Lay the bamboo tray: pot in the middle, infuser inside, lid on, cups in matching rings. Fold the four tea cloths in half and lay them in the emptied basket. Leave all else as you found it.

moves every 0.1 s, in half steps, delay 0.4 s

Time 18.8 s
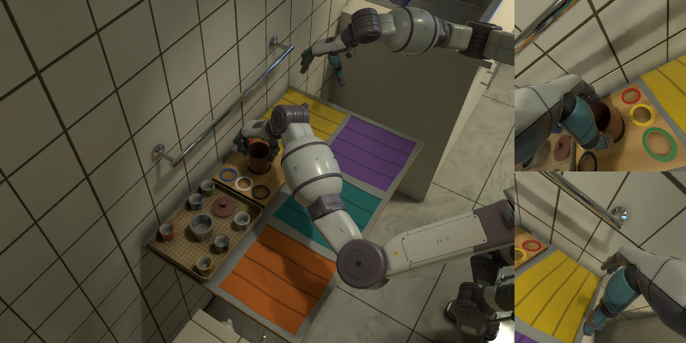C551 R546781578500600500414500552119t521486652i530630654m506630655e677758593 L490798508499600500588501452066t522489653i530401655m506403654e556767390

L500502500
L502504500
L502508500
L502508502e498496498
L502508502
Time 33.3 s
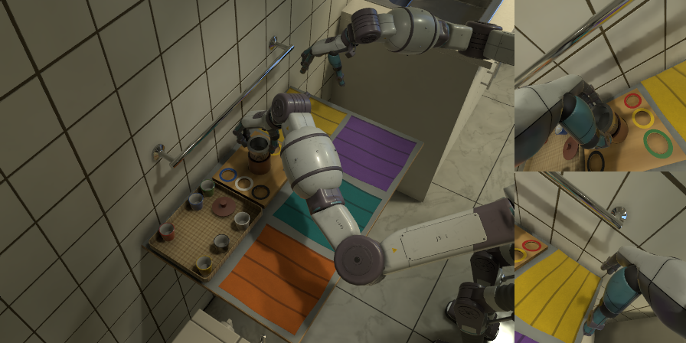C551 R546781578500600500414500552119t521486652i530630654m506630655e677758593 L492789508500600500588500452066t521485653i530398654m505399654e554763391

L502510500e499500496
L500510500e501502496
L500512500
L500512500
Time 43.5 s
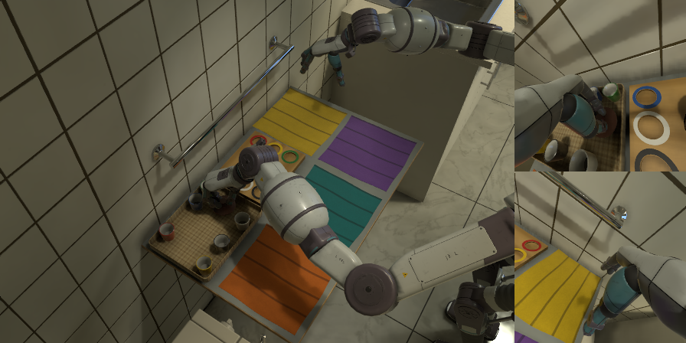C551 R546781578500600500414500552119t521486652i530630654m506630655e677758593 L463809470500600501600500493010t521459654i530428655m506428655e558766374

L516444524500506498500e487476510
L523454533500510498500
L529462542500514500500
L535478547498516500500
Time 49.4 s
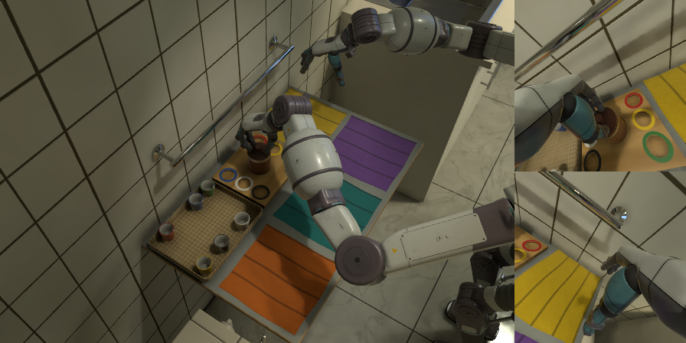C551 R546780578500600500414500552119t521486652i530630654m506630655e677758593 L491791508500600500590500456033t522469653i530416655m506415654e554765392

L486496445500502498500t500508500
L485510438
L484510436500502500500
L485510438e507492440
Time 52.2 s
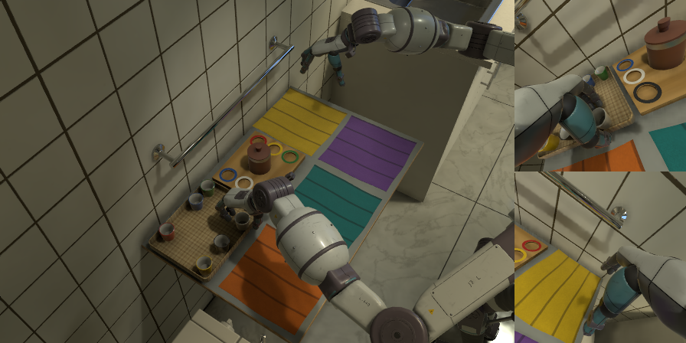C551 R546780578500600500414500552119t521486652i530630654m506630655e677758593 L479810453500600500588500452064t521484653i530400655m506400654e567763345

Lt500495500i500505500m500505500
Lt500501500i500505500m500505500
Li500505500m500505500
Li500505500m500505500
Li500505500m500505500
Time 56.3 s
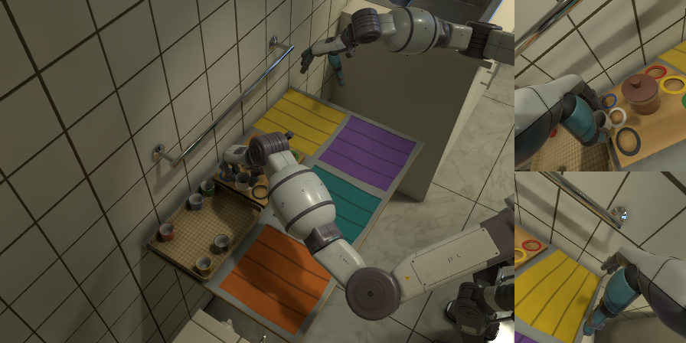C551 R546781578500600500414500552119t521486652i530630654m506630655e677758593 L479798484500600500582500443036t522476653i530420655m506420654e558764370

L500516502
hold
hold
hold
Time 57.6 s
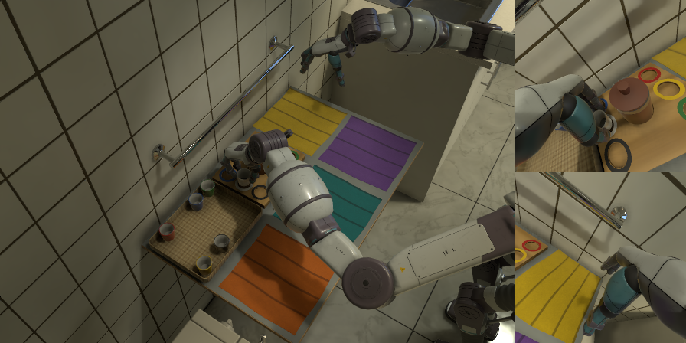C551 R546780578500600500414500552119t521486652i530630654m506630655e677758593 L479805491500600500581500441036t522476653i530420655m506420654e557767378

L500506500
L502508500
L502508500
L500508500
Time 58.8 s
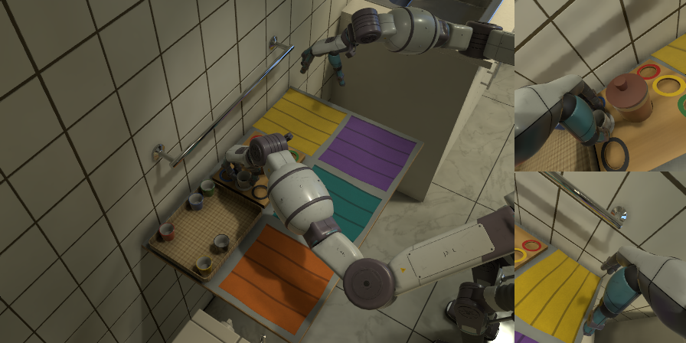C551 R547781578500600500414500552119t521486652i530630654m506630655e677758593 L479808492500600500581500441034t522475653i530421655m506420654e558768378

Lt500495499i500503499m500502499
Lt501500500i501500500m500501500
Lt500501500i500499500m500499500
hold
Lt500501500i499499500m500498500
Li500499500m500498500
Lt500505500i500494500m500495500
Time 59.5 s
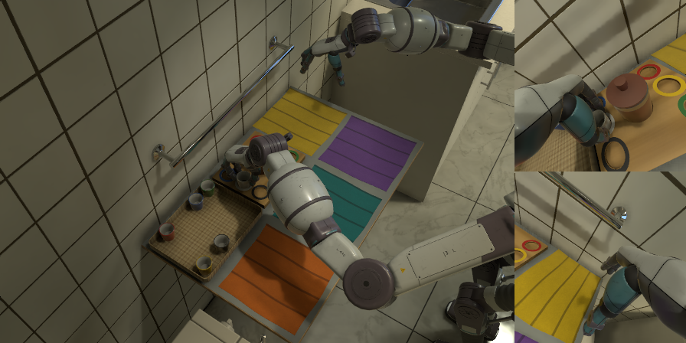C551 R546780578500600500414500552119t521486652i530630654m506630655e677758593 L479808491500600500581500441035t521476653i530421655m505420654e558768378

L500500498t500507500i500488500m500489500
Lt500507500i500485500m500488500
Lt500503500
Li500495500
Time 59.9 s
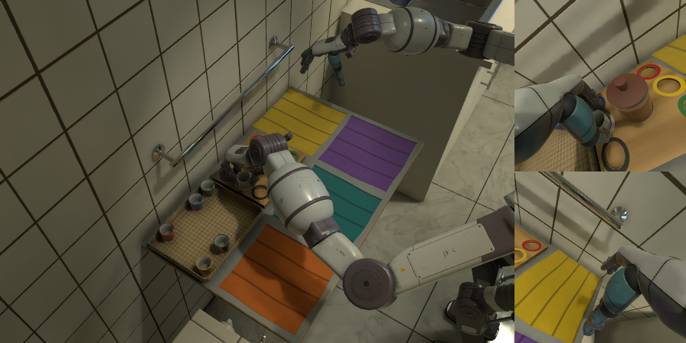C551 R546780578500600500414500552119t521486652i530630654m506630655e677758593 L479808492500600500581500441038t522477653i530420655m505418654e558768378

Lt500498500
Lt500497500
Lt500497500
hold
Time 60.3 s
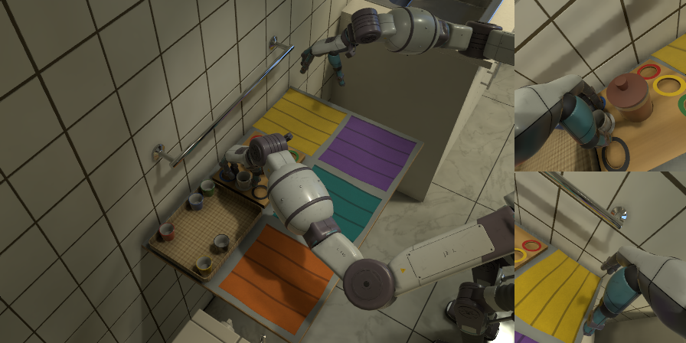C551 R546780578500600500414500552119t521486652i530630654m506630655e677758593 L479808491500600500581500441059t521484653i530405655m505405654e558768378

hold
L500488502i500499500m500498500
L500472502
L498454498
L496446488
L487452468
L480470446
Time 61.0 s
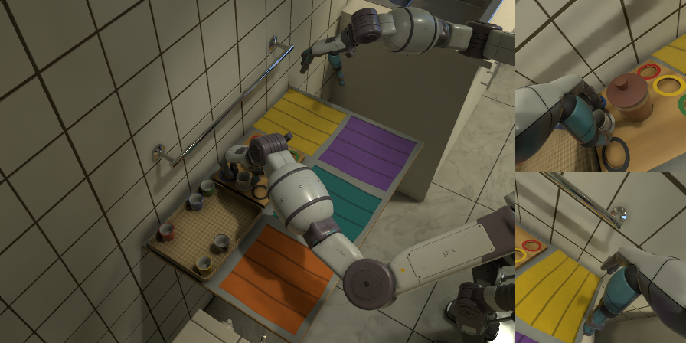C551 R546781578500600500414500552119t521486652i530630654m506630655e677758593 L479807491500600500581500441057t522481653i530404655m505404654e558768378

L476488433
L475496429500498500500
L475500429e508484448
L476500431e509482450
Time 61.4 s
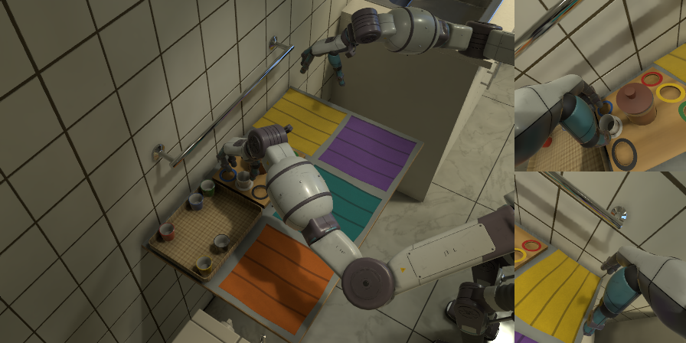C551 R547780578500600500414500552119t521486652i530630654m506630655e677758593 L477797488500600500581500441058t522481653i530403655m505402654e556764376

L475500429e509484452
L475500429500498498500
L473500429
L474498431
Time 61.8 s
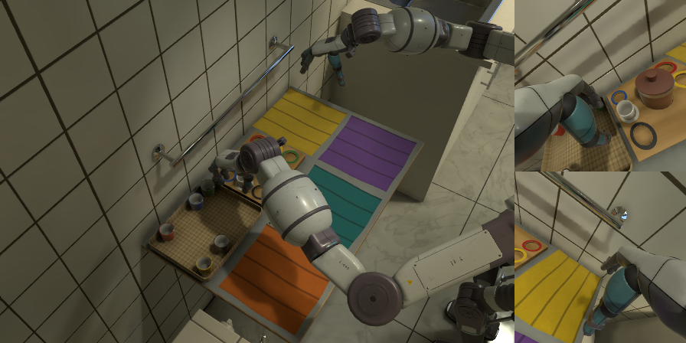C551 R546780578500600500414500552119t521486652i530630654m506630655e677758593 L473795474500600500581500442058t522481653i530403655m505402654e558761365

L476500431
L475500429500498500500
L475500429
L476498431
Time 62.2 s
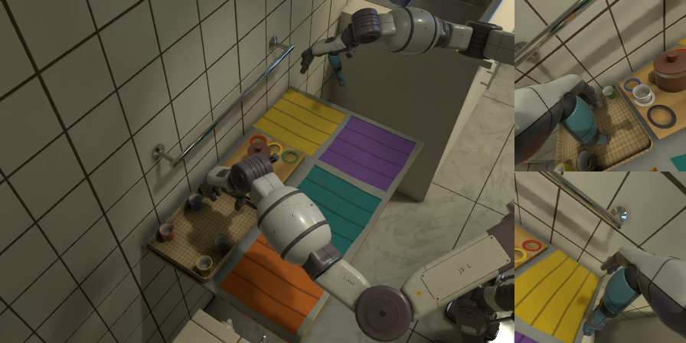C551 R546780578500600500414500552119t521486652i530630654m506630655e677758593 L467795458500600500582500443058t522481653i530403655m505402654e560758356

L475500429
L475500429500498500500e511480464
L475500429e511478466
L476502431
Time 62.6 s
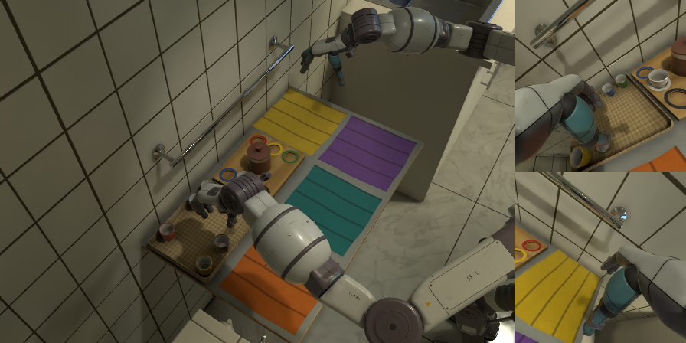C551 R547780578500600500414500552119t521486652i530630654m506630655e677758593 L462795443500600500582500443058t522481653i530403655m505402654e563755347

L479514438
L482528448
L487536468
L494536485
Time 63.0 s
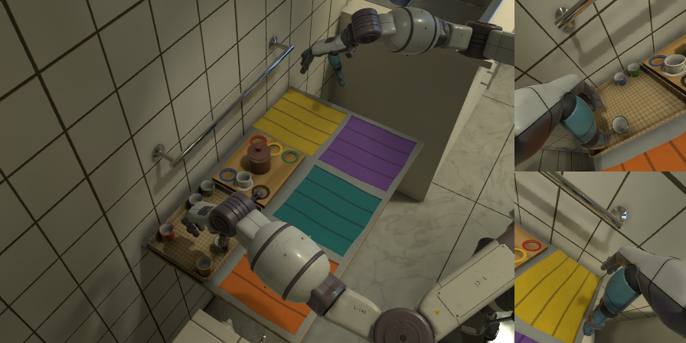C551 R546781578500600500414500552119t521486652i530630654m506630655e677758593 L457795428500600500583500444058t522481653i530403655m505402654e565751340

L499530496
L500518500
L500508500
hold
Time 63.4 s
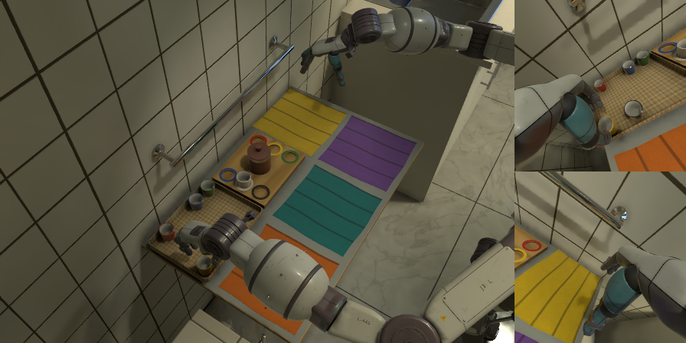C551 R546780578500600500414500552119t521486652i530630654m506630655e677758593 L453799417500600500583500444058t522481653i530403655m505402654e567751337

hold
L500504500
L500510500
L500516500
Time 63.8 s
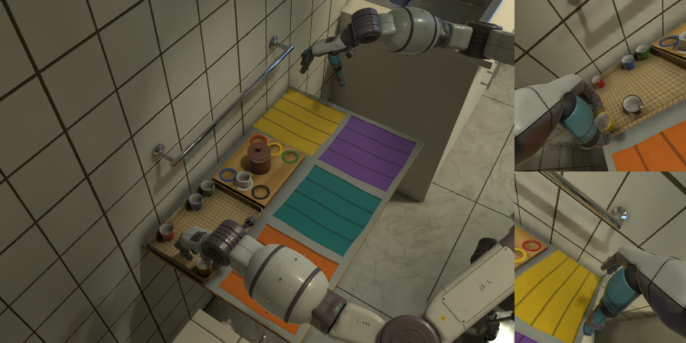C551 R546780578500600500414500552119t521486652i530630654m506630655e677758593 L453804416500600500583500444058t522481653i530403655m505402654e568753337

L500520500
L498520500
L498516500500498502500
L500510500
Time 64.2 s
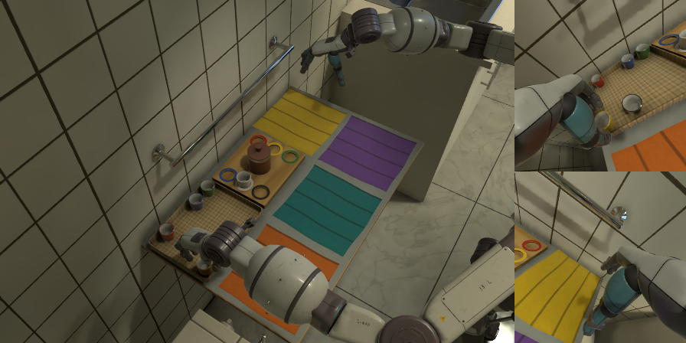C551 R546780578500600500414500552119t521486652i530630654m506630655e677758593 L453805416500600500583500444058t522481653i530403655m505402654e568753337

L502506500500500500500
L500502500
hold
hold
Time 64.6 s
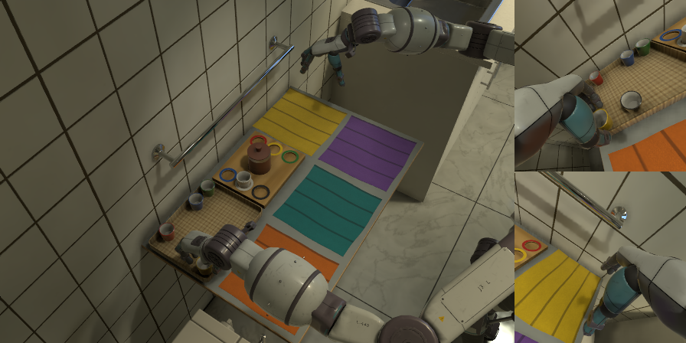C551 R546781578500600500414500552119t521486652i530630654m506630655e677758593 L452809416500600500583500445058t522481653i530403655m505402654e568755338

Li500504500m501503500
Li500506500m501505500
hold
Li500506500m500505500
Li500506500m500505500
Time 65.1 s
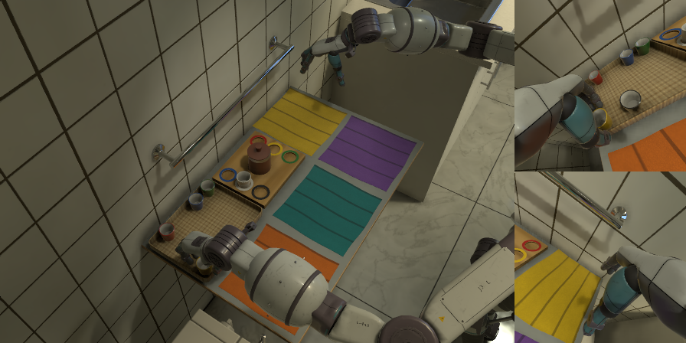C551 R546780578500600500414500552119t521486652i530630654m506630655e677758593 L453810416500600500583500445058t522481653i530403655m505402654e568755338

Li500506500m500505500
Li500506500m500505500
Li500506500m500505500
Li500507499m500505500
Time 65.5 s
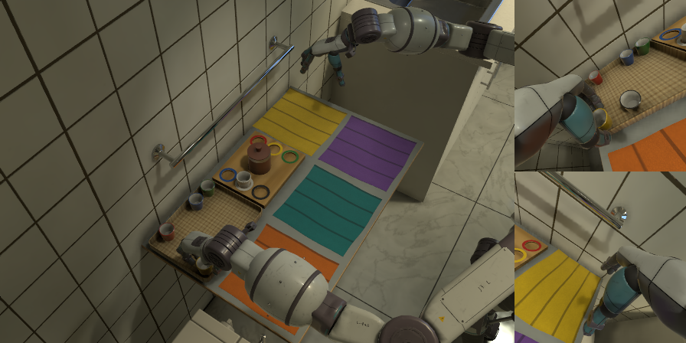C551 R547780578500600500414500552119t521486652i530630654m506630655e677758593 L453810416500600500583500445052t521481653i530410655m506409654e568755338

Li500507499m500505500
Li500506500m500505500
Lm500505500
Li500499500m500505500
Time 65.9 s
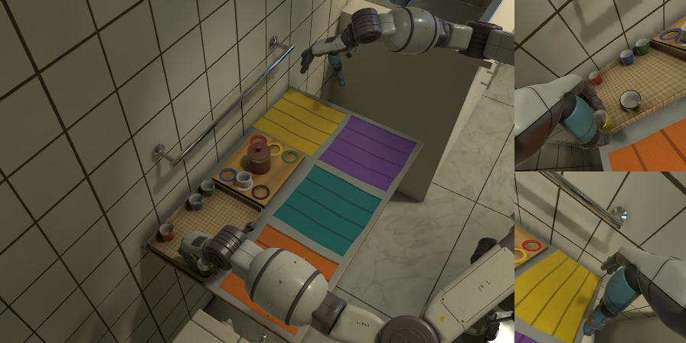C551 R547780578500600500414500552119t521486652i530630654m506630655e677758593 L453810416500600500583500445045t521481653i530418655m506415654e568755338

Lm500505500
Lm500505500
Lt500494500i500503500m500500499
Lt500489499i500506499m500501499
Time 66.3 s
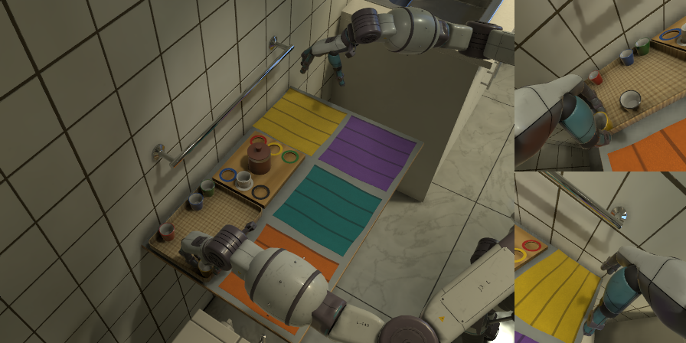C551 R547780578500600500414500552119t521486652i530630654m506630655e677758593 L453810416500600500583500445039t521482653i530423655m506421654e568755338

Lt500488499i500507499
Lm500503499
Lt501490499
hold
hold
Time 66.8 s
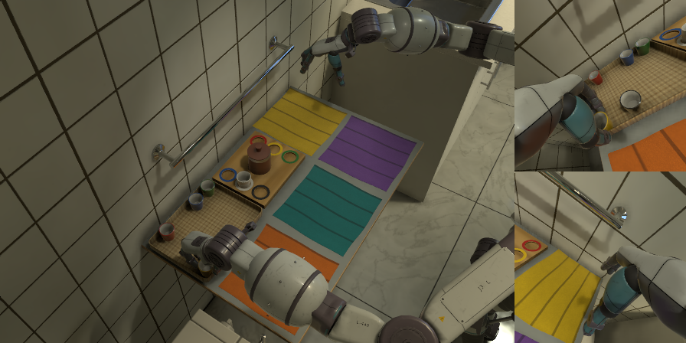C551 R547780578500600500414500552119t521486652i530630654m506630655e677758593 L453810416500600500583500445037t521481653i530423655m506423654e568755338

L498486500
L496470503m500502499
L495446505t501491499
L498432510
L506428527
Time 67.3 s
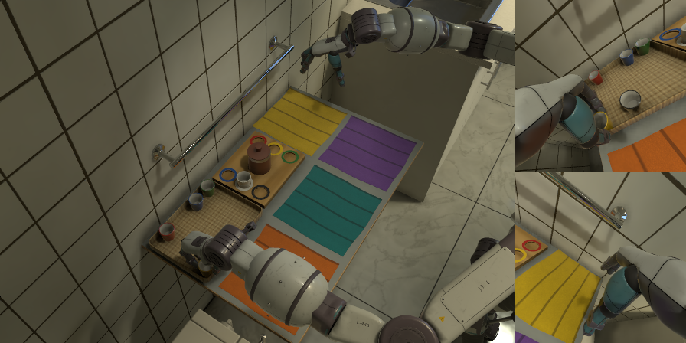C551 R547780578500600500414500552119t521486652i530630654m506630655e677758593 L453809416500600500583500445036t521480653i530424655m506423654e568755338

L517438548500502500500e487482508
L530458564
L537474571500502500500
L541482575500504500500t501490499i499506498m500503499
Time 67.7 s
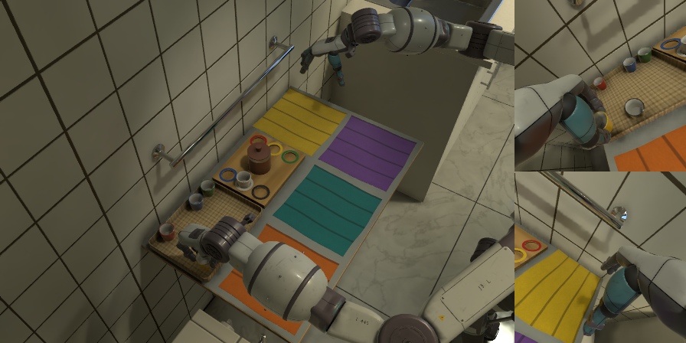C551 R546780578500600500414500552119t521486652i530630654m506630655e677758593 L452799417500600500583500445036t521479653i530424655m506423654e567752338

L541482575500504500500t501489499i499507498
L542484577t501488499m500504499
L540484577500504498500
L540484577
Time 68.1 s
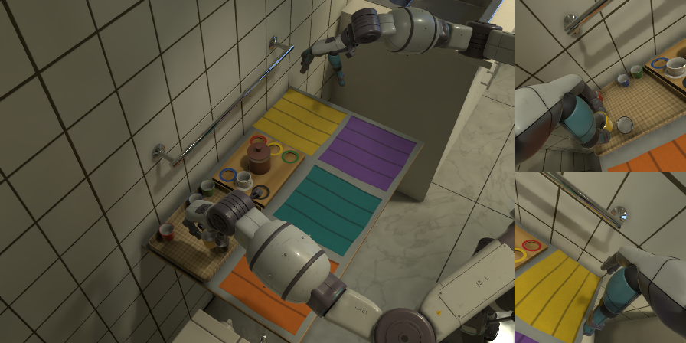C551 R547781578500600500414500552119t521486652i530630654m506630655e677758593 L457790428499600500583501444035t521479653i530424655m506423654e564750340

L542484577502504500500t501491499m500503499e487506532
L541484575t500492499i500506498e487504532
L541482573500502500500t500491499i500507498
L541484575500504498500t500489498
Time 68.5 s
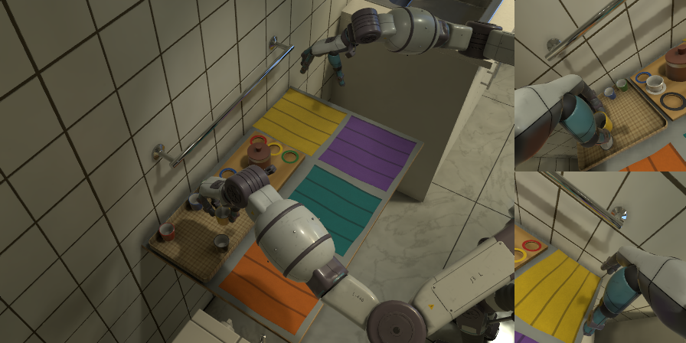C551 R546780578500600500414500552119t521486652i530630654m506630655e677758593 L466786446500600500581500441035t521479653i530424655m506423655e562753347

L540486577t501490499
L540486579500504500500t501491499i500506498
L542488579t501492499
L540488577500504500500i499505498
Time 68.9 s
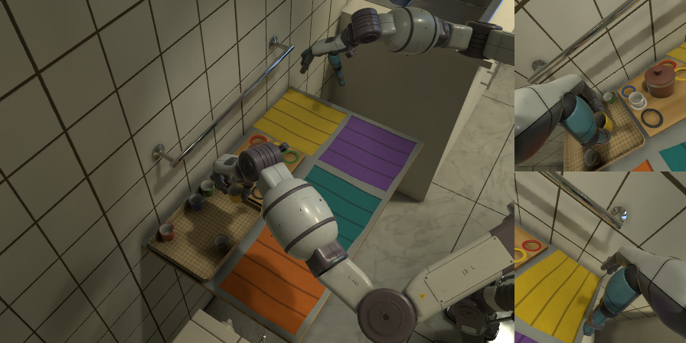C551 R546780578500600500414500552119t521486652i530630654m506630655e677758593 L475782462499600500580501440035t521479653i530424655m505423655e559754354

L538490577
L536494580500502500500e486504559
L536496580500502500500e489502560
L534496580500502502500e491506562
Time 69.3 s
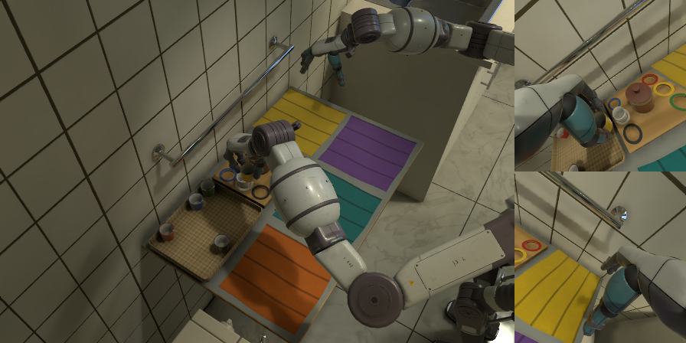C551 R546781578500600500414500552119t521486652i530630654m506630655e677758593 L484780479500600500578500438035t521479653i530424655m505423655e556757365

L536500580500504500500e493508564
L536500580500504500500e494506568
L534498582e496504567
L534506580500502502500
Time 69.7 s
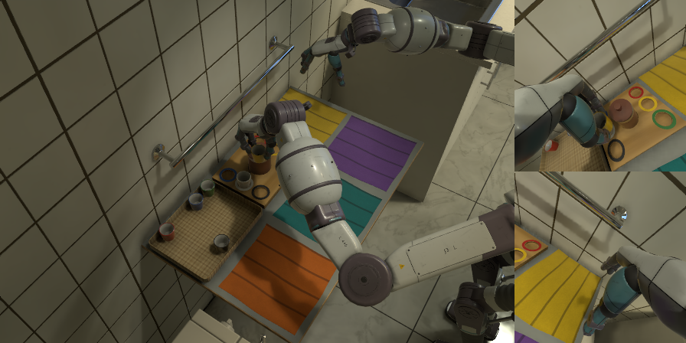C551 R546781578500600500414500552119t521486652i530630654m506630655e677758593 L491778496500600500577500437035t521479653i529423655m505423655e553758378

L532516576500504500500
L521540560
L512564541
L503578518
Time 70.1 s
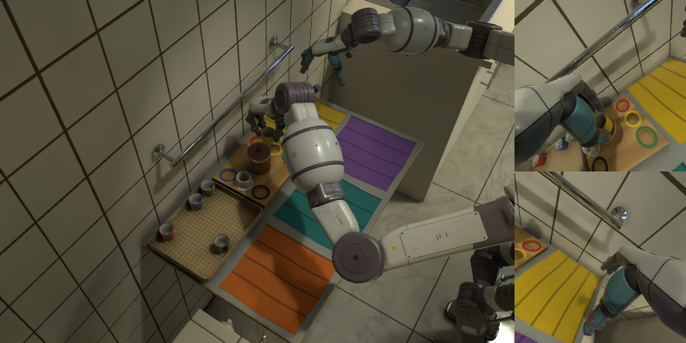C551 R546780578500600500414500552119t521486652i530630654m506630655e677758593 L499778514500600500576500435035t521479653i529423655m505423655e552760392

L497574507502500502500t500490499i500507498
L494564501t500489499m501504498e513522492
L496548501t500490499m501503498e507514493
L498534500t500489499
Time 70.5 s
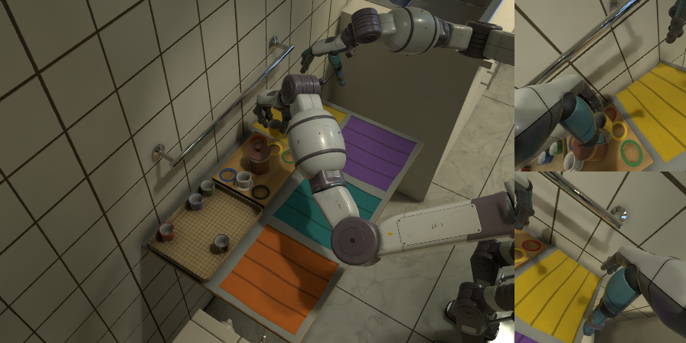C551 R547781578500600500414500552119t521486652i530630654m506630655e677758593 L504786527500600499575499434035t521479653i529423655m505423655e553764403

L500524500t500492499i500505499m500502499
L498508500
Lm500503499
hold
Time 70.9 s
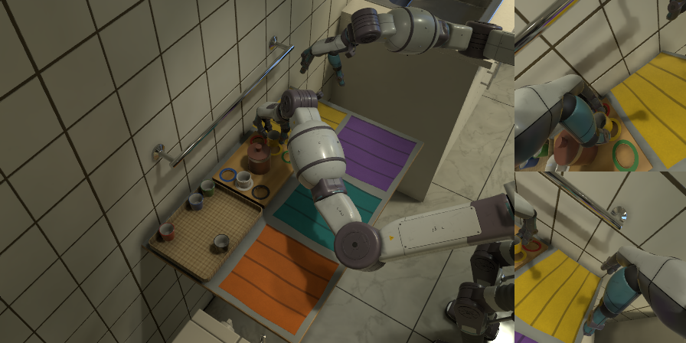C551 R546780578500600500414500552119t521486652i530630654m506630655e677758593 L502799528500600500575500434035t521479653i530424655m506423654e556769403

hold
L502502500
L502504500
L502506500
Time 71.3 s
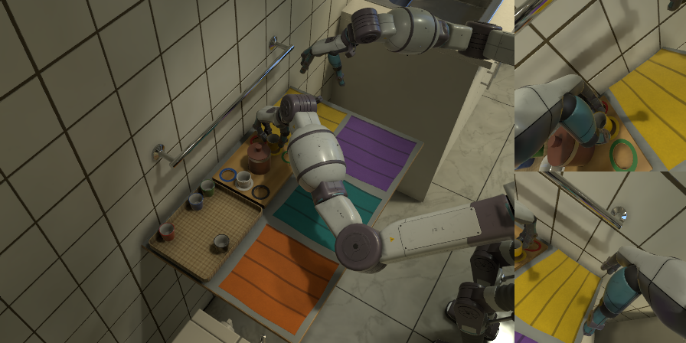C551 R546780578500600500414500552119t521486652i530630654m506630655e677758593 L502803528500600500575501434035t521479653i530423655m506422654e557770402

L502506500
L502508500
L500508500
L500508500
L500506500
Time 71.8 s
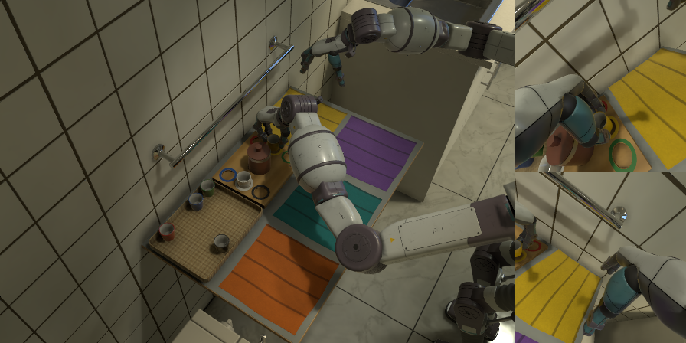C551 R546780578500600500414500552119t521486652i530630654m506630655e677758593 L503803528500600500575501434035t521479653i530423655m506422654e557770402

L500506500
L500506500
L500506500
L500504500
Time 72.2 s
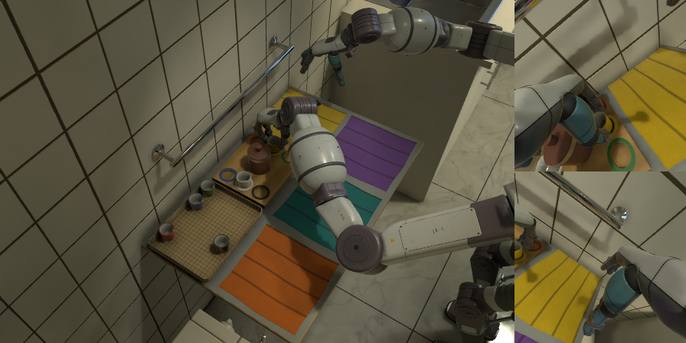C551 R546780578500600500414500552119t521486652i530630654m506630655e677758593 L503805528500600500575501434035t521479653i530423655m506422654e557771402

L500504500
hold
L500504500
hold
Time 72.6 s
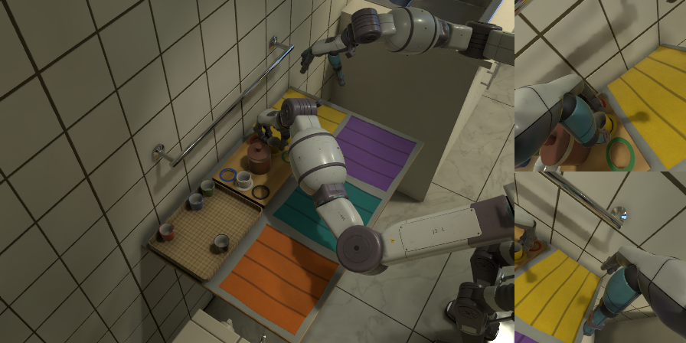C551 R546780578500600500414500552119t521486652i530630654m506630655e677758593 L503806528500600500575501434035t521479653i530423655m506422654e558772402

L500500500
Lt501491499i500506498
hold
hold
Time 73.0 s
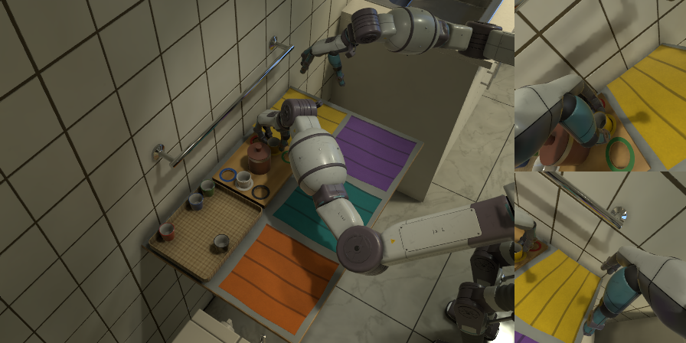C551 R546780578500600500414500552119t521486652i530630654m506630655e677758593 L503807528500600500575501434035t521479653i530424655m506422654e558772402

Li499506498
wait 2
Lt501496500i500503499m500501500
Lt500501500i501500500m500499500
Li501499500
Li500499500m500499500
Lt500501500i500499500m500499500
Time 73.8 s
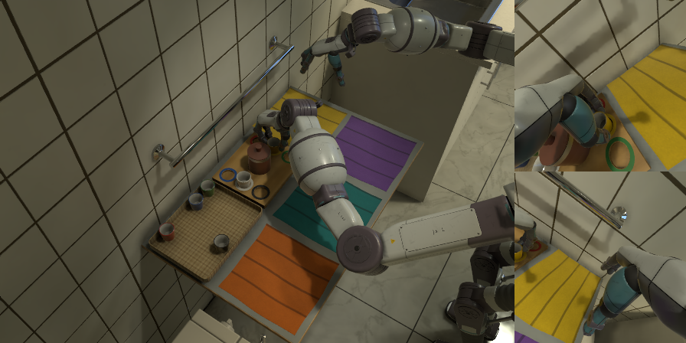C551 R547780578500600500414500552119t521486652i530630654m506630655e677758593 L503807528500600500575501434035t521479653i530424655m506422654e558772402

Li500498500m500498500
Lt500505500i500494500m500494500
Lt501506500i500488500m500487500
Lt501507500i500483500m500484500
Lt501508500i500483500m500484500
L502500502i499487500m500489500
Lt500503500
L500500500t500499500
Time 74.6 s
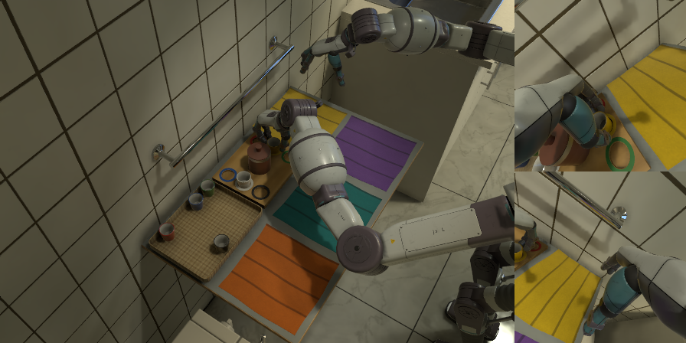C551 R546780578500600500414500552119t521486652i530630654m506630655e677758593 L503807528500600500575501434048t521484653i530416655m506415654e558772402

hold
Lt500497500
Lt500497500
Lt500497500
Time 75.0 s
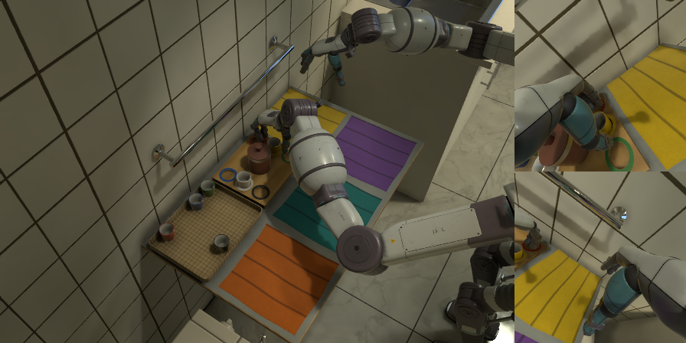C551 R546780578500600500414500552119t521486652i530630654m506630655e677758593 L503807528500600500575501434073t521492653i530398655m506399654e558772402

Lt500497500
Lt500499500i500499500m500499500
L500492500
L500478500m500499500
L500456500
L502438498
L501428492
L499424482
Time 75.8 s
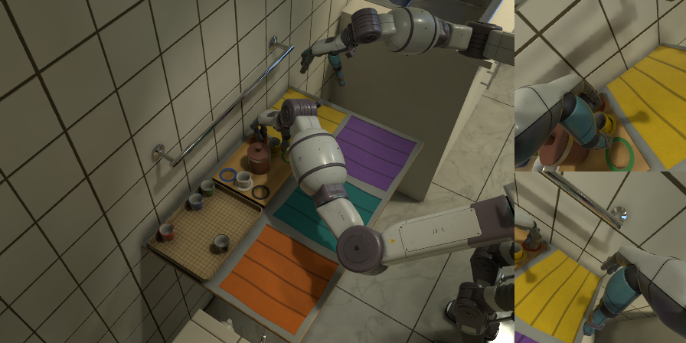C551 R546781578500600500414500552119t521486652i530630654m506630655e677758593 L503807528500600500575501434069t522487653i529397655m506398654e558772402

L500436470500492498500t500496500i500504500m500504500
L498458460498480498500t500495500i500505500e491482477
L497476450498470500500t500499500i501500500m501500500
L495484438498468500500t500495500i500502500m500501500
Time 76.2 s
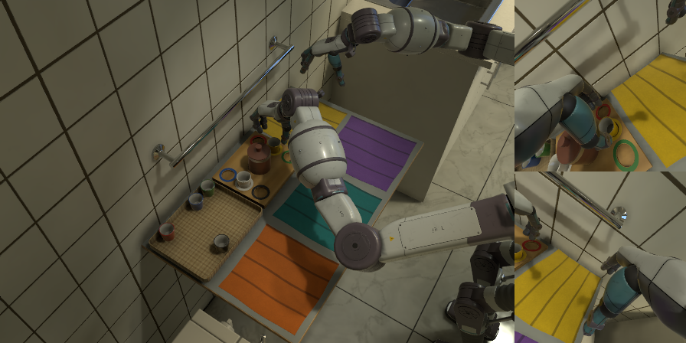C551 R546780578500600500414500552119t521486652i530630654m506630655e677758593 L503794527499600501575501434069t522487653i529397655m506397654e555768402

L494490430500468498500t500499500m500502500
L493492426500468498500m500501500
L491498425498466498500t500495500i500505500m500503500
L484498421498468500500t499500500i500501500m500501500e501496455
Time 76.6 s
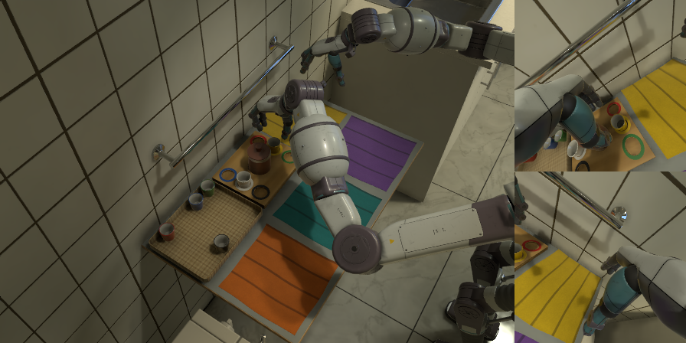C551 R546780578500600500414500552119t521486652i530630654m506630655e677758593 L503784519499600500583501444063t522484653i530400655m506400654e554764397

L479502426498468500500i500499500e502494457
L475504429498468500500i500498500
L472508433498470498500
L466512434498468498500t500501500
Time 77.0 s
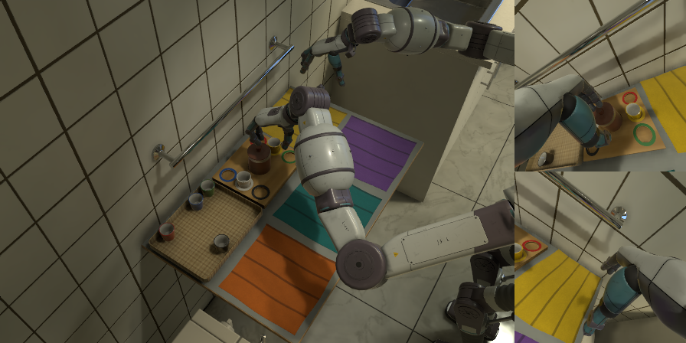C551 R546780578500600500414500552119t521486652i530630654m506630655e677758593 L501782503500600501594500466059t522481653i530402655m506401654e555766388

L462514435498468500500
L457514432498470500500e504496473
L455514430498470500500e502492473
L457516432498470500500e505496477
